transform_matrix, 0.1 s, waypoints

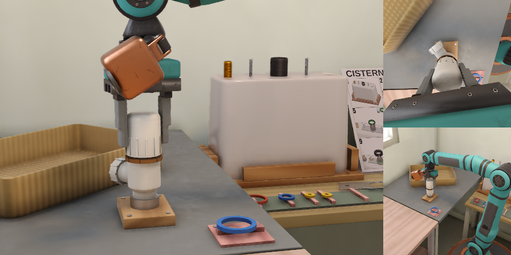R 540 -78 131, 0 0 -100, -98 -19 0, 56. Camera 662 829 326, -21 -96 -19, -98 21 0
matrix: 0.193 -0.981 0.002 0.540 -0.981 -0.193 -0.001 -0.078 0.001 -0.002 -1.000 0.131; gripper: 0.056

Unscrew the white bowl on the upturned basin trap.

matrix: 0.733 -0.681 0.001 0.540 -0.681 -0.733 0.000 -0.077 0.001 -0.001 -1.000 0.130; gripper: 0.053
